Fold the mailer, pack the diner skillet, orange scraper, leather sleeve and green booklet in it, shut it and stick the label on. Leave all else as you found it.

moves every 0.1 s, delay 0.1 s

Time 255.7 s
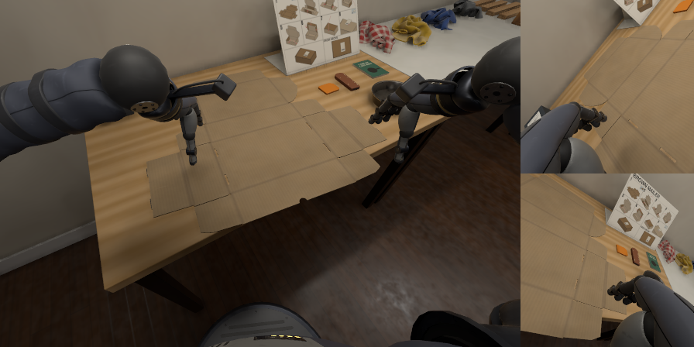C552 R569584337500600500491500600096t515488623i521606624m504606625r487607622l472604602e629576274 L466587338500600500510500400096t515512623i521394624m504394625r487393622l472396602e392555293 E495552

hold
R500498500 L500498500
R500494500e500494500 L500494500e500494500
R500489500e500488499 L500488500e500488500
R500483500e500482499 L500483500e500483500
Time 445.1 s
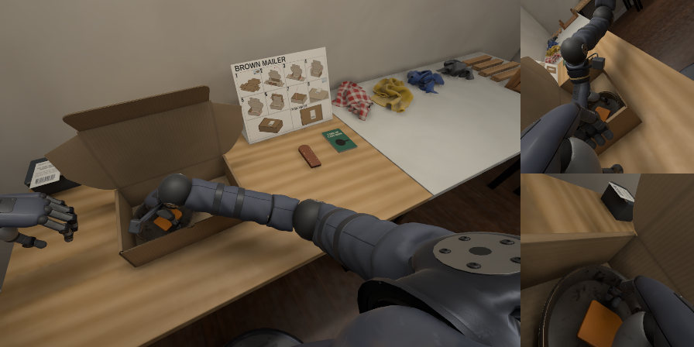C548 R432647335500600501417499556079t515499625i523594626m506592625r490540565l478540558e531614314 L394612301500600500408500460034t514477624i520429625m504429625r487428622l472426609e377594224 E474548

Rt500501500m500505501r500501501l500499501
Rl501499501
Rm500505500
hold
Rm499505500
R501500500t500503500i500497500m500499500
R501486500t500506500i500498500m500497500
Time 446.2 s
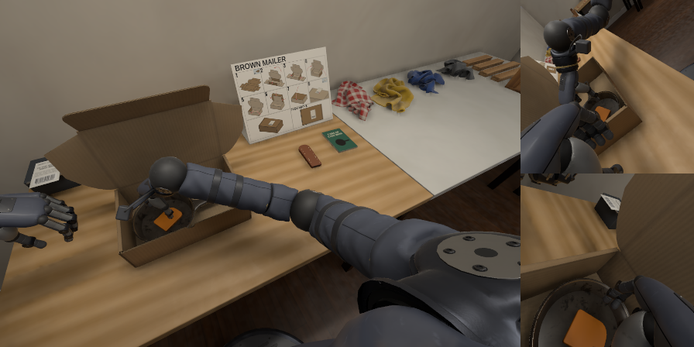C548 R432628335500600501417500556056t515515625i523586626m506586625r490540564l479539558e529607320 L394612301500600500408500460034t514477624i520429625m504429625r487428622l472426609e378594223 E474548

R515456505499507500500t500494499i500504499
R512475504499505500500t500498500i500498500
R504492501500502500500
R500500500
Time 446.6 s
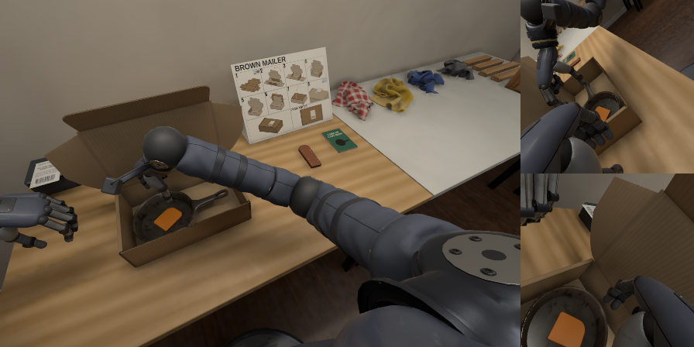C548 R436616337499600500421500562064t515508624i523588625m506586625r490540566l479539560e528604322 L394612301500600500408500460034t514477624i520429625m504429625r487428622l472426609e377594223 E474548

hold
hold
Re506486512
Re512472523
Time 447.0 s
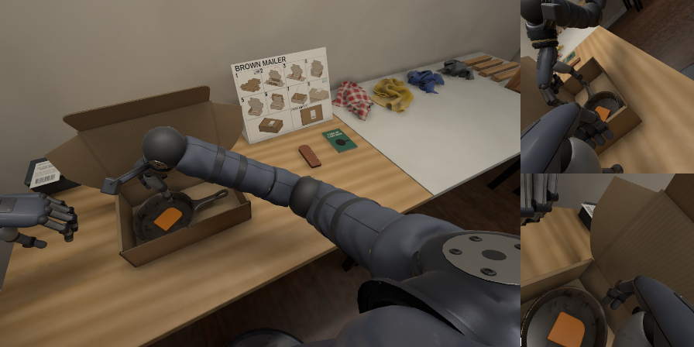C548 R436616336500600500422500562064t515508624i523586625m506586625r490540566l479539560e529604322 L394612301500600500408500460034t514477624i520429625m504429625r487428622l472426609e378594223 E474548

Re513466525
Re511464522
Re509462519
Re507460517
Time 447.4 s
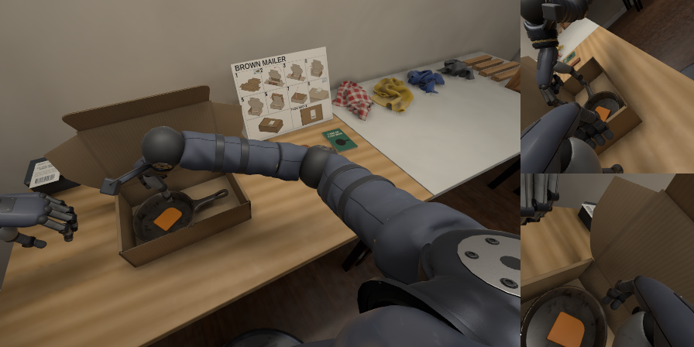C548 R436616337500600501422499562064t515508624i523586625m506586625r490540566l479539560e533590332 L394612301500600500408500460034t514477624i520429625m504429625r487428622l472426609e378594223 E474548

Re505461514
Re502460511
Re501457509
Re498457506
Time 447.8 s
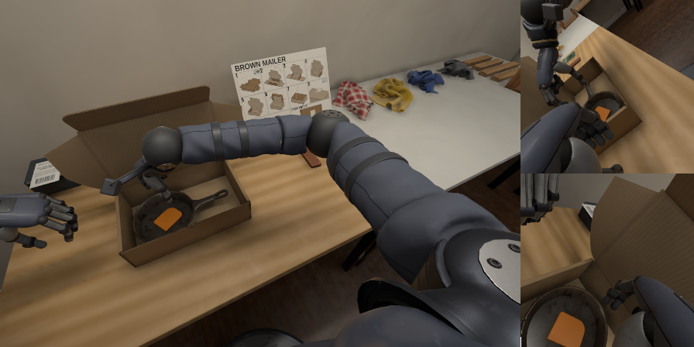C548 R436616336500600501422499562064t515508624i523586625m506586625r490540566l479539560e535572338 L394612301500600500408500460034t514477624i520429625m504429625r487428622l472426609e378594223 E474548

Re496458503
Re495458500 Le500500500
Re492457497
Re493465496
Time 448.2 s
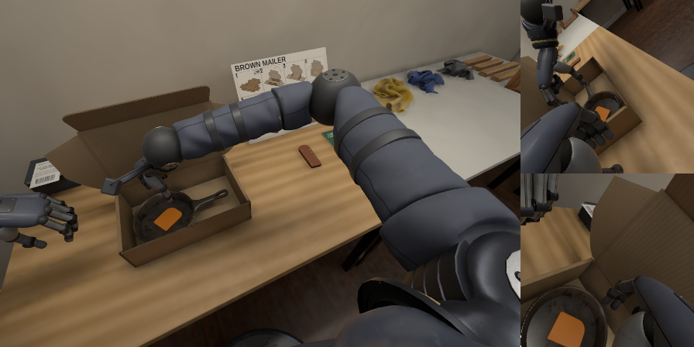C548 R436616337500600501422499562064t515508624i523586625m506586625r490540566l479539560e534554340 L394612301500600500408500460034t514477624i520429625m504429625r487428622l472426609e378594223 E474548

R501499500e496480497
hold
hold
hold
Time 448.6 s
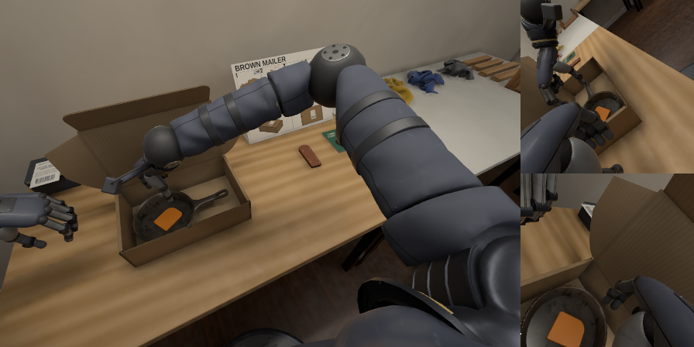C548 R437616337499600500421499562064t515508624i523586625m506586625r490540566l479539560e532544339 L394612301500600500408500460034t514477624i520429625m504429625r487428622l472426609e378594223 E474548

hold
R523498508499511501500
R546496516499523501500e534495505
R558497520499528502500e541495504
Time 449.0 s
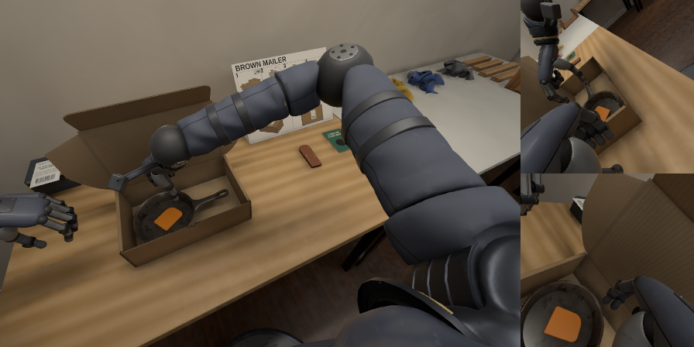C548 R444616339499600500429499571064t515508624i523586625m506586625r490540566l479539560e536544340 L394612301500600500408500460034t514477624i520429625m504429625r487428622l472426609e378594224 E474548

R561499520499529502500e544500503
R561501520499529502500e545503501
R560502520499529502500e543502498
R561502520499530501500e540500495
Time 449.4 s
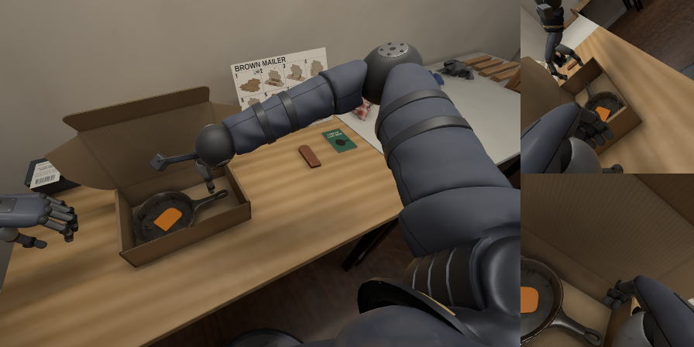C548 R472616349494600500471499596064t515508624i523586625m506586625r490540566l479539560e559544340 L394612301500600500408500460034t514477624i520429625m504429625r487428622l472426609e378594223 E474548

R561501521499530501500
R559500524499529501500
R557501528499530501500e535504491
R552501534500530501500e529501491
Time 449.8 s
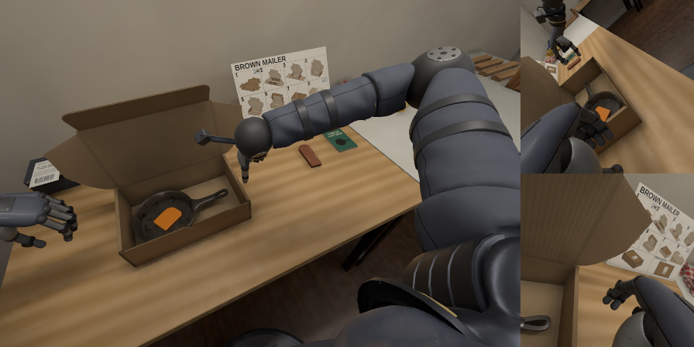C548 R495615358491600501509500600064t515508624i523586625m506586625r490540566l479539560e572545338 L394611301500600500408500460034t514477624i520429625m504429625r487428622l472426609e378594224 E474548

R548501540502529501500e522503492
R546501543502529501500e516505494
R546501544502530501500e511504496
R546501543502530501500e508503497
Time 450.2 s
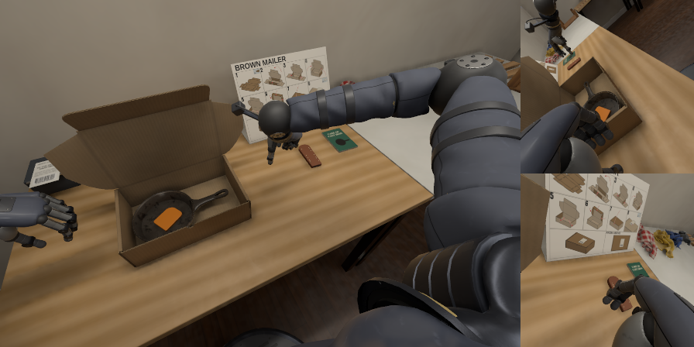C548 R516616376490599507552499586064t515508624i523586625m506586625r490540566l479539560e583546334 L394612301500600500408500460034t514477624i520429625m504429625r487428622l472426609e378594223 E474548

R546502542502529501500e505503498
R545501543502529502500
R544502542502529502500
R540506538502526501500
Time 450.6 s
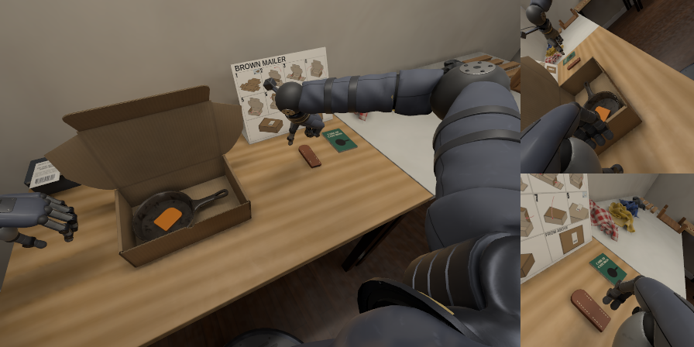C548 R539617397492599514587500550064t515508624i523586625m506586625r490540566l479539560e585549334 L394612301500600500408500460034t514477624i520429625m504429625r487428622l472426609e378594223 E474548

R533513531501521500500
R519525519501512500500e487510506
R507534508501505500500e489512505
R502523501
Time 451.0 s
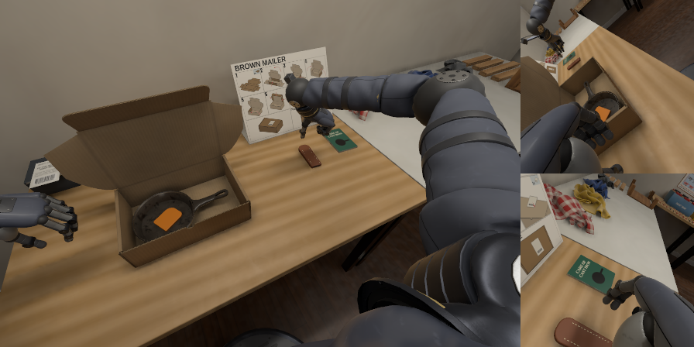C548 R548625406495599516595500531064t515508624i523586625m506586625r490540566l479539560e581552336 L394612301500600500408500460034t514477624i520429625m504429625r487428622l472426609e378594223 E474548

R500508499
hold
hold
hold
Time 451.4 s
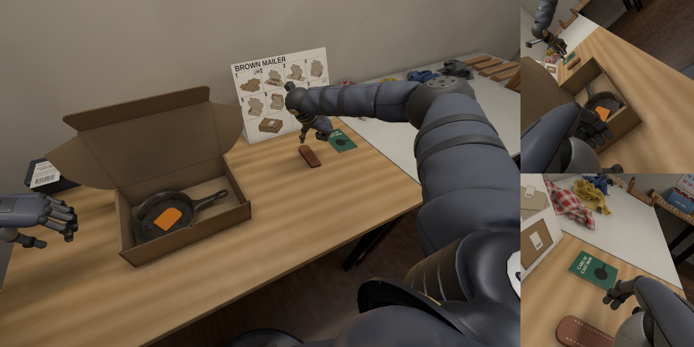C548 R548629406495599516595500531064t515508624i523586625m506586625r490540566l479539560e579555336 L394612301500600500408500460034t514477624i520429625m504429625r487428622l472426609e378594223 E474548

hold
R500517500
R500534500500499500500
R500538500
R500532501
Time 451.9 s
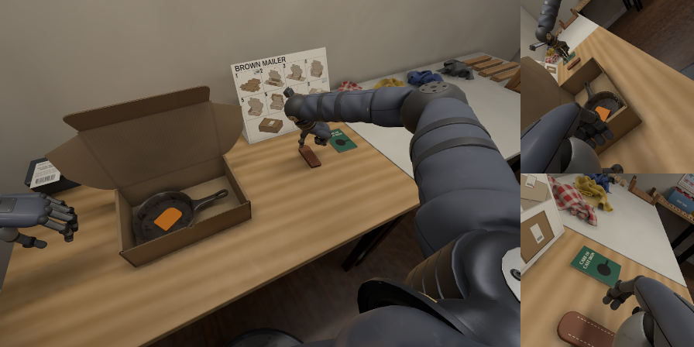C548 R548637407495599516595500531064t515508624i523586625m506586625r490540566l479539560e578559337 L394612301500600500408500460034t514477624i520429625m504429625r487428622l472426609e378594224 E474548

R500525500e491509502
R500519499
R500510499
hold
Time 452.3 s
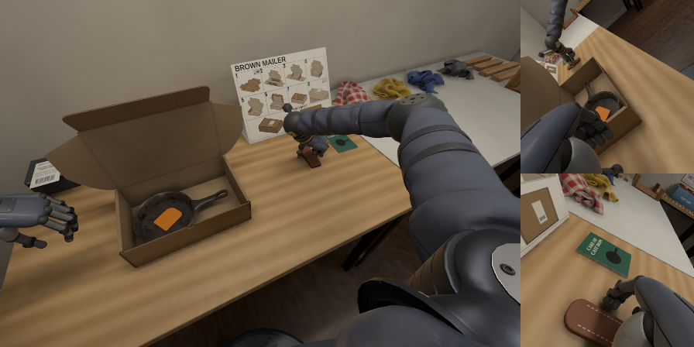C548 R548649407495599516595500531063t515508624i523586625m506586625r490540566l479539560e574564338 L394612301500600500408500460034t514477624i520429625m504429625r487428622l472426609e378594223 E474548

R500503500t500505500i500495500m500495501
hold
Rt500505500i500495500
Rt500504500i500495500m500495500
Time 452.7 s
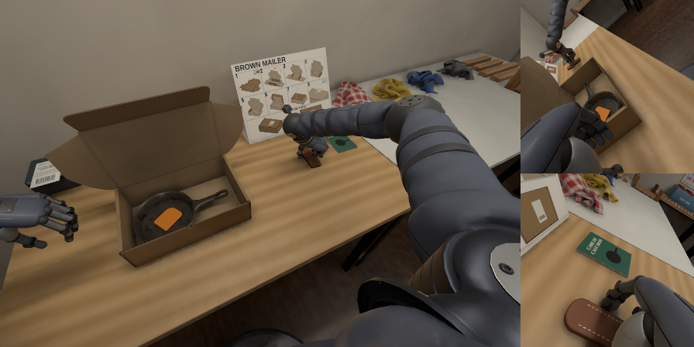C548 R548649407496599516595499531058t515511624i523582625m507585625r490540566l479539560e574564338 L394612301500600500408500460034t514477624i520429625m504429625r487428622l472426609e378594224 E474548

Rt500504500i500495500
Rt500504500i500495500
Rt500504500i500495500m499495501
Rt500504500i500495500
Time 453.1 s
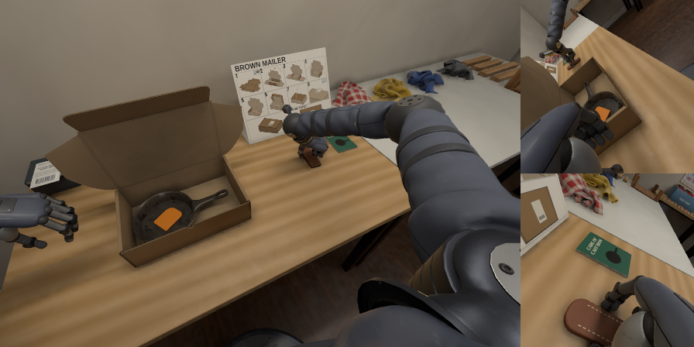C548 R548649407496599516595499531050t515516624i523576625m507583625r490540566l479539560e574564338 L394612301500600500408500460034t514477624i520429625m504429625r487428622l472426609e378594224 E474548

Rt500499500i501500500
Rt500503500i500499500m500498500
Rt500510499i500495499m500495499r500500498l500501498
Rt501516497i499492498m500492498r500500497l501500497
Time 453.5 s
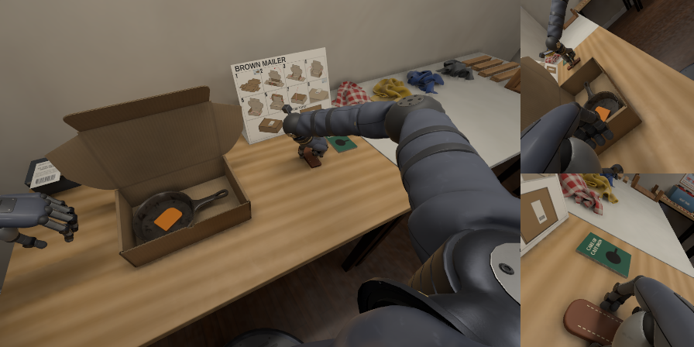C548 R548649407496599517595499531048t515516625i524575626m507583625r490540566l479539560e574564338 L394612301500600500408500460034t514477624i520429625m504429625r487428622l472426609e378594224 E474548

Rt501516497i499490498m499491499l501501497
Rt502516497i499487498m499493500r500500497l501501497
Ri499486498m500496500r500500497
Rr500500497l500500498
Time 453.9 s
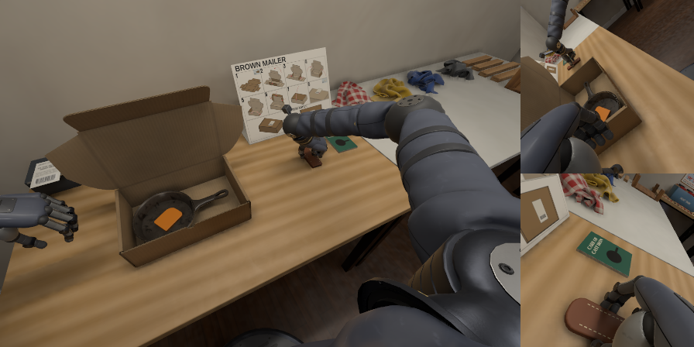C548 R548649407495599516595499531041t515520624i524575625m506577624r490540563l479540556e574564338 L394612301500600500408500460034t514477624i520429625m504429625r487428622l472426609e378594224 E474548

Rt502516497r500500497l500500498
hold
Rr500501497l500501498
hold
hold
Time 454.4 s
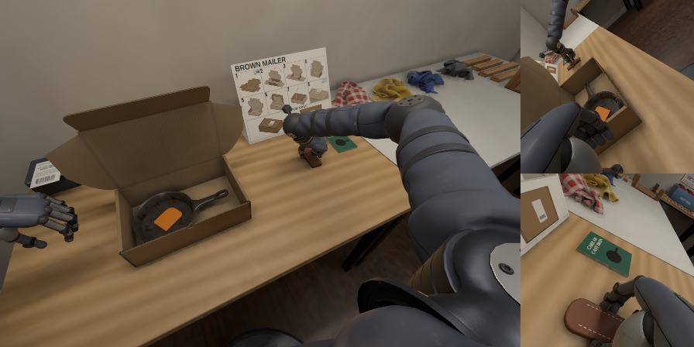C548 R548649407495599516595499531041t515520624i525575626m507577624r490541558l479541553e574564338 L394612301500600500408500460034t514477624i520429625m504429625r487428622l472426609e378594224 E474548

Rr499501498l500501498
R500497499
R500488499
R501473501t503516496m499497500r500502499
R500460500
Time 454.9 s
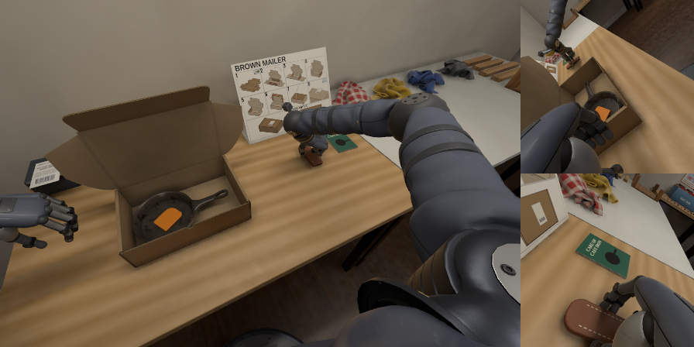C548 R548645406495599516595500531041t514520624i525574626m507577624r490542556l478542551e575563337 L394612301500600500408500460034t514477624i520429625m504429625r487428622l472426609e378594223 E474548

R500453499
R500452500e511477496 Le500501500
R500464500
R499484500
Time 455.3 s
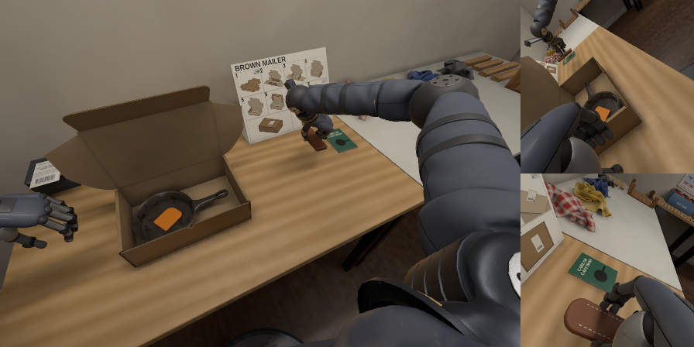C548 R548625407494598517595500531041t515520624i525575626m506577625r490543555l478542551e580554336 L394612301500600500408500460034t514477624i520429625m504429625r487428622l472426609e378594223 E474548

R500497500
hold
hold
R497484496500498500500
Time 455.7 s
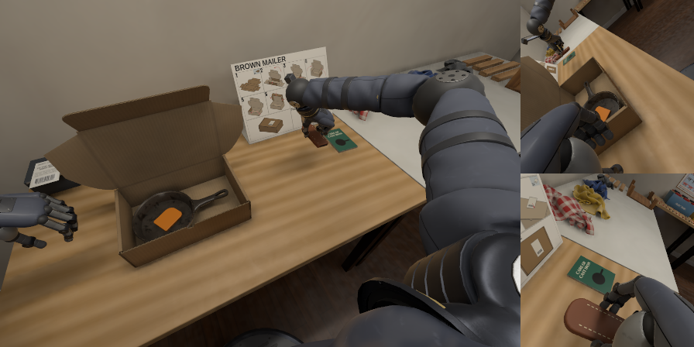C548 R548623406495599516595500531041t515520624i525575626m506577625r490543555l478542551e581552336 L394612301500600500408500460034t514477624i520429625m504429625r487428622l472426609e378594223 E474548

R490470490500495500500
R477476477500489500500
R464491465500482500500t503516497i498486497e508493496
R459499459500479500500e505493497
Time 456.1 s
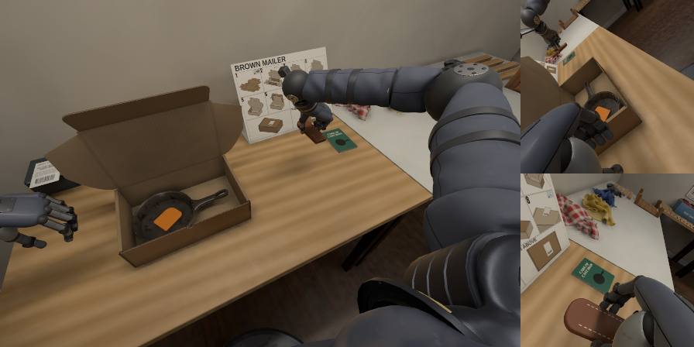C548 R541615399493599515590500543041t515520624i525575626m506577625r490543555l478542551e584549334 L394612301500600500408500460034t514477624i520429625m504429625r487428622l472426609e378594224 E474548

R457500458500479500500e501494499
R456500458499479500500e495497502
R456500458499479500500e491498504
R457501457499479501500e490497504
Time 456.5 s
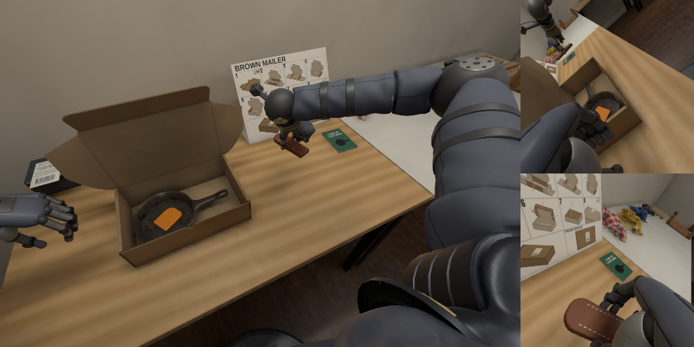C548 R519615378488599512569499572041t515520624i524575626m506576625r490543555l478542551e583547334 L394612301500600500408500460034t514477624i520429625m504429625r487428622l472426609e378594223 E474548

R458500458499478501500
R457500458500478500500
R456500459500479500500e475498509
R452500466499479500500e468495509
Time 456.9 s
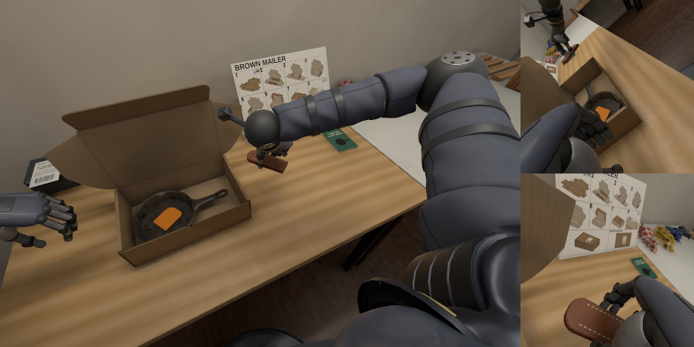C548 R503614362485599508546499589041t515520624i524575626m506576625r490543555l478542551e577546336 L394612301500600500408500460034t514477624i520429625m504429625r487428622l472426609e378594224 E474548

R447500474499479500500e464497509
R444500478500479500500e462499508
R443500480500479501500e461499506
R443500480500478501500e460498503
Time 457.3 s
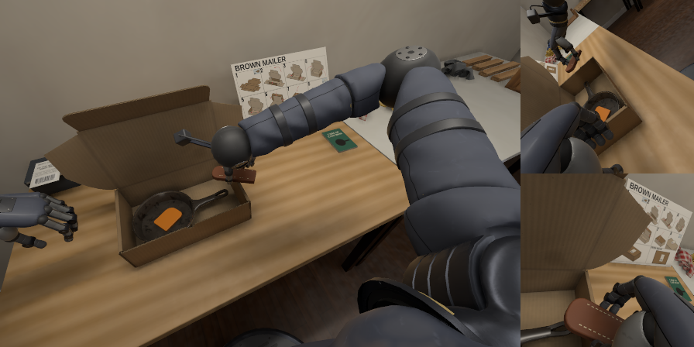C548 R479615350484599503515500599041t515520624i524575626m506576625r490543555l478542551e562545340 L394612301500600500408500460034t514477624i520429625m504429625r487428622l472426609e378594223 E474548

R444499480500478501500
R444499480500479500500
R443500481500479500500e460502497
R446503482500480501500e462503495
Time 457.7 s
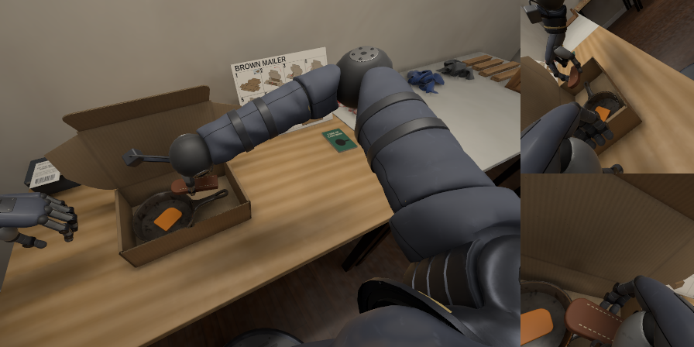C548 R454615341484599497482500598041t515520624i524575626m506576625r490543555l478542551e543545341 L394612301500600500408500460034t514477624i520429625m504429625r487428622l472426609e378594223 E474548

R451506484500482501500e466505494
R462516489500486501500
R474526495500491501500
R487537501500495501500
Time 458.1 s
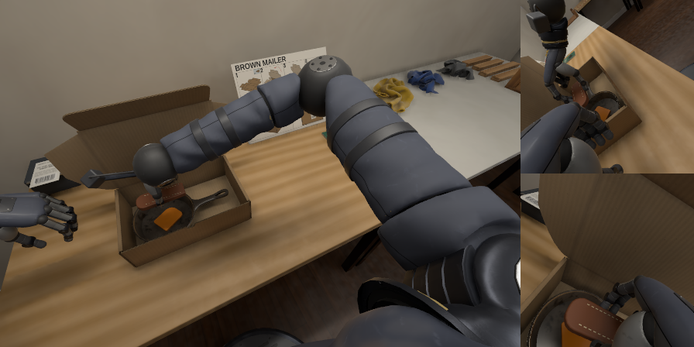C548 R435620334485599493459500591041t515520624i524575626m506576625r490543555l478542551e528548338 L394612301500600500408500460034t514477624i520429625m504429625r487428622l472426609e378594224 E474548

R495543504e492526498 Le500499500
R499542504e495523498
R500536503
R500529502
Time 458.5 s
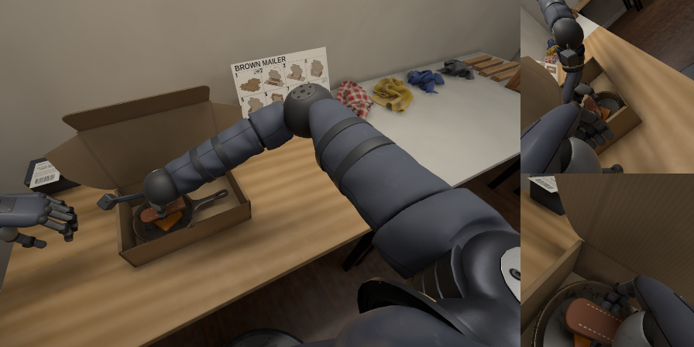C548 R432637335485599492456500590041t515520624i524575626m506576625r490543555l478542551e523558337 L394612301500600500408500460034t514477624i520429625m504429625r487428622l472426609e378594223 E474548

R501521502t501512498i498489498m501499500
R501512501t500504500i499496500m500499500
Rt500499500i500501500m500501500
R501502499t500498500i501502500m499503500
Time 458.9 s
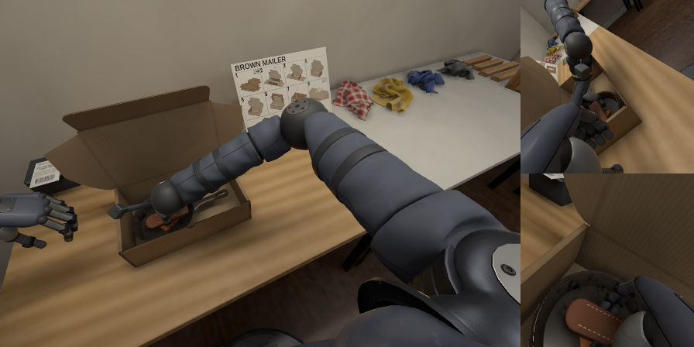C548 R432644336484599493456500590042t515518624i524575626m506576624r490543555l478542551e522565336 L394612301500600500408500460034t514477624i520429625m504429625r487428622l472426609e378594223 E474548

Rt500498500i500504500m500504501
Rt500497500i500504500m500506501
Rt500491500i500509500m500512501r500498504l500498504
Rt500492500m500514501l500499503
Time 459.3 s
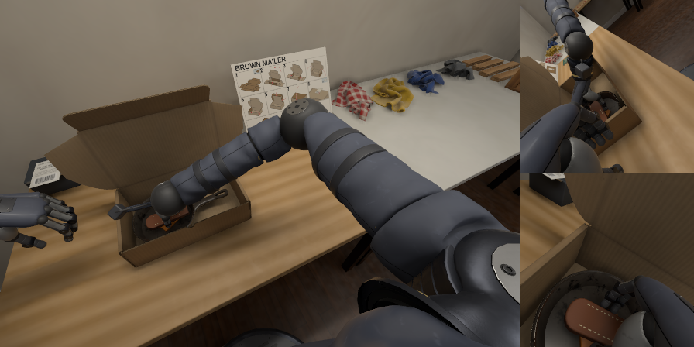C548 R432645336484599493456499590051t515514624i524581626m506580624r490543556l478541551e522565336 L394612301500600500408500460034t514477624i520429625m504429625r487428622l472426609e378594224 E474548

Rm500514501r500498507l501498506
Rm500507501r500500504l501499503
Ri499500500m500496500r500500502l500500502
Rm500493500r500500502l500500502
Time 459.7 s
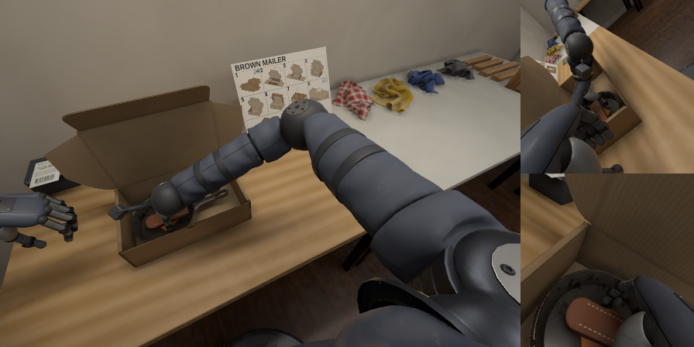C548 R432645335485599493456500590066t515509624i524586626m506592625r490541562l479539556e523565336 L394612301500600500408500460034t514477624i520429625m504429625r487428622l472426609e378594223 E474548

hold
Rr500500502
Rr500500502l500500502
hold
Rr500499501
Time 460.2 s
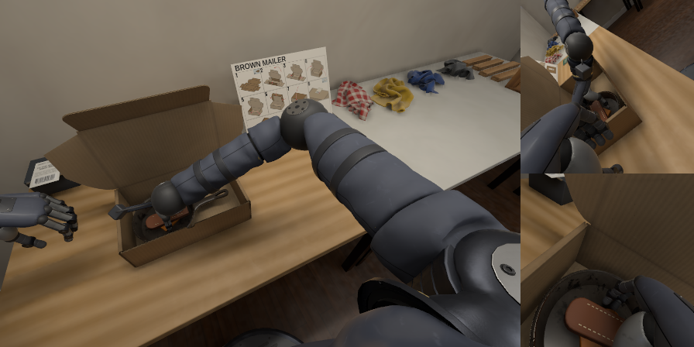C548 R432645336485599493456500590063t515508624i523585626m506586625r490541565l478539559e522565336 L394612301500600500408500460034t514477624i520429625m504429625r487428622l472426609e378594223 E474548

R500497500r500499501l501500500
R500486500
R500473500e504482503
R500460500e503472503
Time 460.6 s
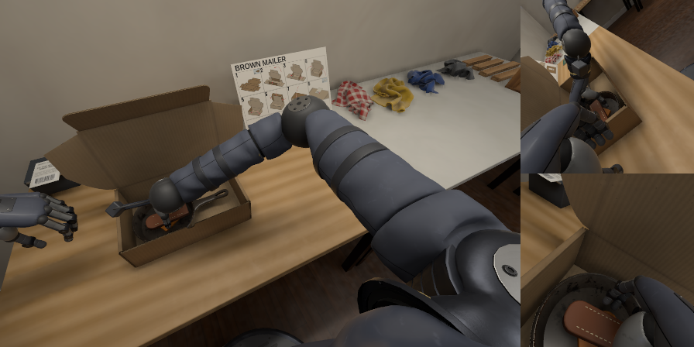C548 R432641335484599493457500590063t515508624i523585626m506586625r490540566l479539559e523564336 L394612301500600500408500460034t514477624i520429625m504429625r487428622l472426609e378594223 E474548

R500451500e506468503 Le500500500
R500447500e508467502
R500450500e506469500
R500469499e505481500
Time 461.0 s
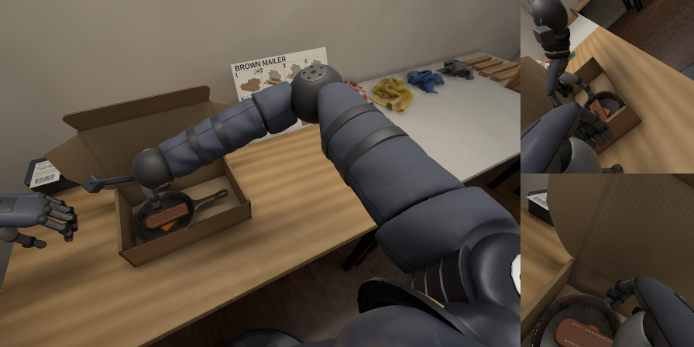C548 R432620336484598493457500590063t515508624i523585626m506586625r490540566l479539559e525551338 L394612301500600500408500460034t514477624i520429625m504429625r487428622l472426609e378594223 E474548

R500490499e501495500
R500500500
hold
hold
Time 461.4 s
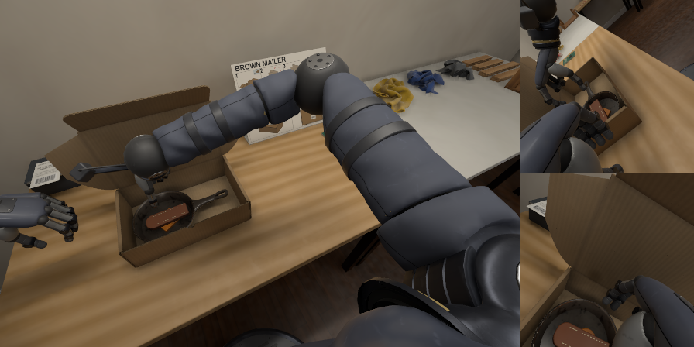C548 R432615335485599493456500590063t515508624i523585626m506586625r490540566l479539559e526546338 L394612301500600500408500460034t514477624i520429625m504429625r487428622l472426609e378594223 E474548

Rt500498500i499503500m500495499
Rt500492501i497510501m499478490
Rt500485500i494515499m499465472
Rt501483499i494515498m500467457
Rt500488498i495510497m501481465
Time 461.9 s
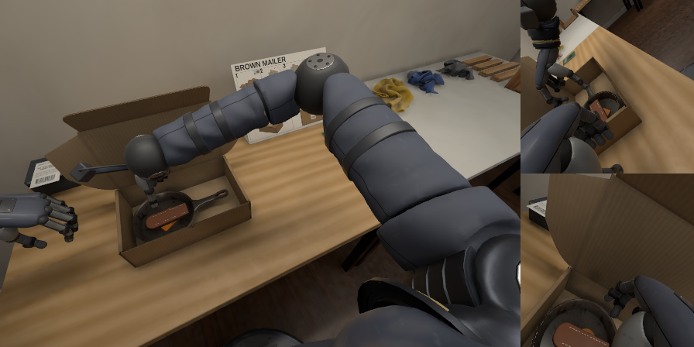C548 R432615336485599493456500590064t515500625i520596626m505562613r490540566l479539559e526546338 L394612301500600500408500460034t514477624i520429625m504429625r487428622l472426609e378594223 E474548

hold
Rm500498493
Rm500500495
hold
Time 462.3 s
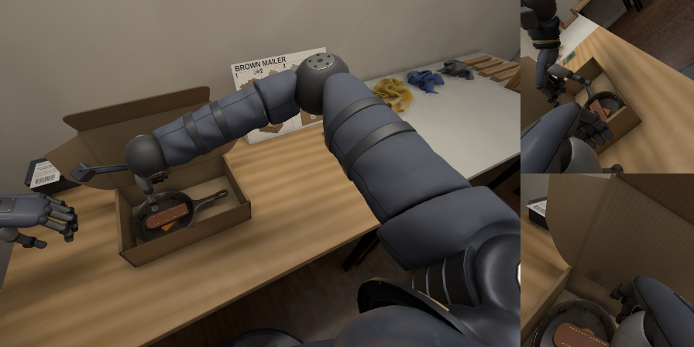C548 R432615336485599493456500590070t515488623i515602625m506543578r490540566l479539559e526546338 L394612301500600500408500460034t514477624i520429625m504429625r487428622l472426609e378594223 E474548

hold
hold
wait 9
R524500510
R548500520e548497510
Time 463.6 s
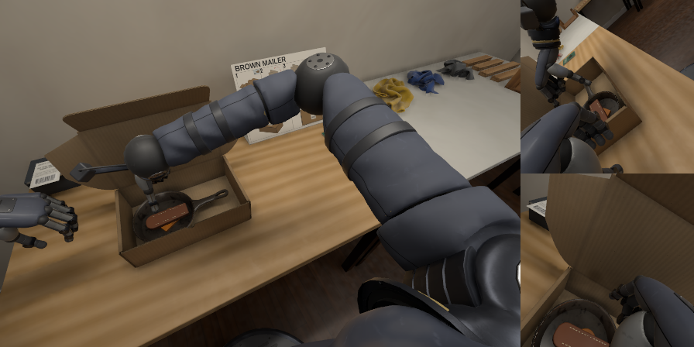C548 R432615335485599493456500590070t515488623i515601625m506544575r490540566l479539559e526546338 L394612301500600500408500460034t514477624i520429625m504429625r487428622l472426609e378594223 E474548

R559500524e559495508
R559501523e561498504
R557501523e560498499
R556501522
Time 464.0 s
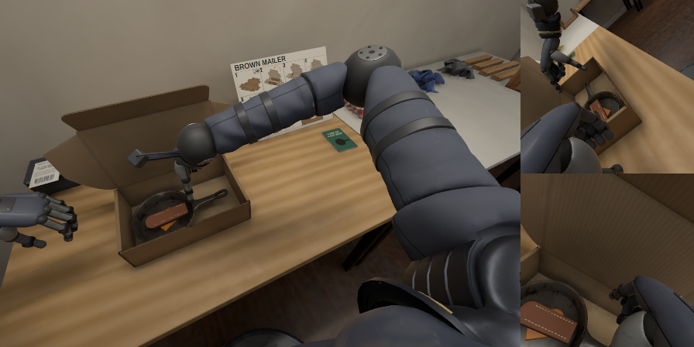C548 R455615345484598493456499590070t515488623i515601625m506544575r490540566l479539559e550545341 L394612301500600500408500460034t514477624i520429625m504429625r487428622l472426609e377594223 E474548

R556501522
R556501523e558500485
R557501523e555500481
R556500523e554502477
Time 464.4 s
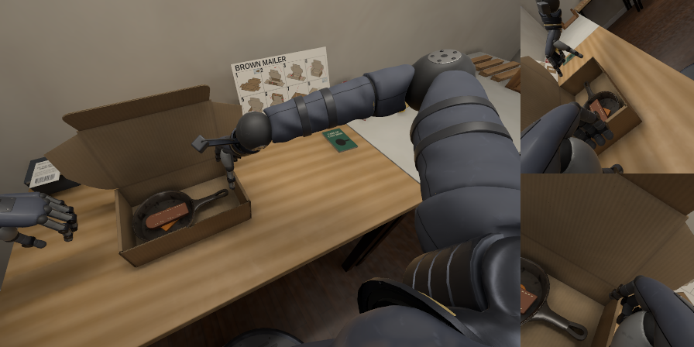C548 R480615355484599493456500590070t515488623i515601625m506544575r490540566l479539559e576545337 L394612301500600500408500460034t514477624i520429625m504429625r487428622l472426609e378594223 E474548

R556500522e550504474
R556501523500503500500e546506472
R555501525499512501500e537507474
R552502528499521502500e528508478
